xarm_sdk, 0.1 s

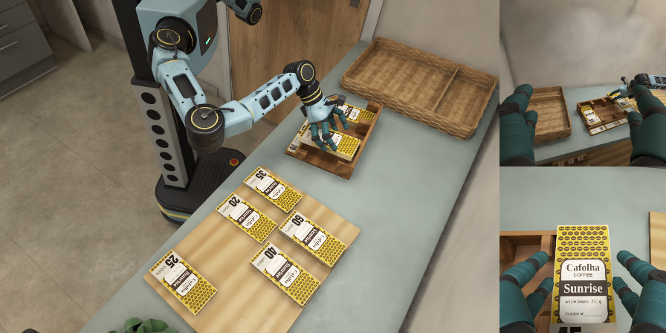R 565 -253 938, 59 -19 -78, -30 -95 1, 79, tips 19 -47 131, 19 48 131, -19 44 132, -19 -43 131. L 355 274 1227, 75 -65 -7, -65 -76 5, 112, tips 19 66 131, 19 -66 131, -19 -66 131, -19 66 131. Base. Camera 471 -986 1687, -13 60 -79, 98 22 0
right.set_servo_cartesian([564.8, -252.8, 937.9, 179.3, -38.4, -17.2])
right.set_gripper_position(599)
right.move_thumb(18.6, -47.3, 130.7)
right.move_index(18.6, 47.6, 131.1)
right.move_middle(-18.6, 43.9, 131.5)
right.move_ring(-18.6, -43.4, 131.3)
left.set_servo_cartesian([355.5, 273.7, 1227.0, 143.6, -84.8, -4.5])
left.set_gripper_position(850)
left.move_thumb(18.6, 66.1, 131.0)
left.move_index(18.6, -66.2, 131.0)
left.move_middle(-18.6, -66.2, 131.0)
left.move_ring(-18.6, 66.2, 131.0)
base.move(0.0, 0.0, 0.0)

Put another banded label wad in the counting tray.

right.set_servo_cartesian([569.6, -235.5, 929.7, 179.9, -38.5, -17.1])
right.set_gripper_position(596)
right.move_thumb(18.6, -47.1, 130.7)
right.move_index(18.6, 47.3, 131.2)
right.move_middle(-18.6, 30.0, 131.3)
right.move_ring(-18.6, -29.6, 130.9)
left.set_servo_cartesian([355.1, 273.5, 1227.1, 143.8, -85.0, -4.8])
base.move(-0.1, 0.0, 0.0)
